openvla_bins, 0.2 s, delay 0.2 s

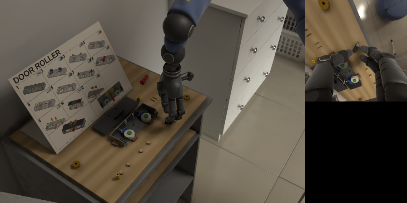R 61 40 1330, -1 74 68, 40 62 -67, 20, tips 0 -22 177, 15 20 178, -15 20 178. Base. Camera 1023, 0 -72 -69

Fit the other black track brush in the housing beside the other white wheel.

129 129 128 130 86 91 33 128 128 128 128 128 128 128 128 128 128 128 128
